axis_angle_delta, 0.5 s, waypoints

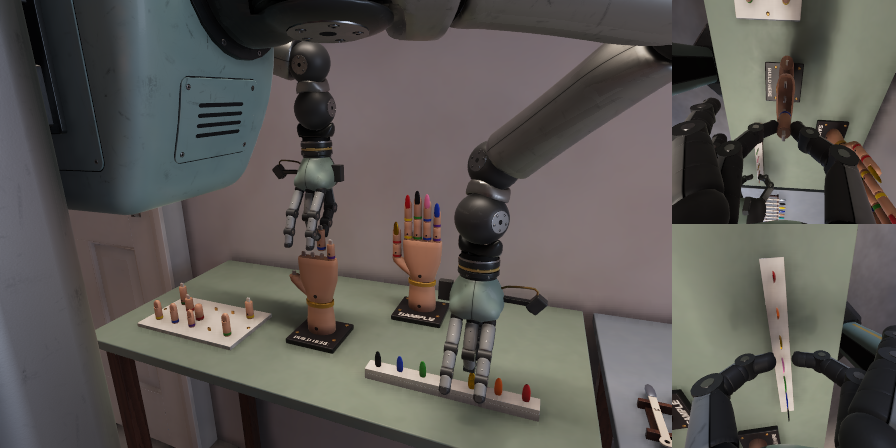R 360 -320 68, -9 0 -100, -100 1 9, 16, tips 0 -18 129, 23 103 129, 0 16 131, -23 103 129. L 455 -10 231, -3 0 -100, 100 -4 -3, 10, tips 0 15 144, 23 -77 145, 0 -13 146, -23 -77 145. Base. Camera -251 -394 473, 86 43 -27, 43 -90 -5

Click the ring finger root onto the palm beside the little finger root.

right position: 0.0 0.0 0.0; rotation: -0.13 -0.99 -0.03 0.5; gripper: 1.5; thumb: 0.0 0.0 0.0; index: 0.0 -0.1 0.0; middle: 0.0 0.0 0.0; ring: 0.0 0.1 0.0
left position: -0.2 -0.1 -1.2; rotation: 0.55 0.68 -0.48 0.7; gripper: 0.0; thumb: 0.0 -1.6 -0.7; index: 0.0 -0.1 0.0; middle: 0.0 2.7 -1.4; ring: 0.0 0.0 0.0
base: 0.0 0.0 0.0
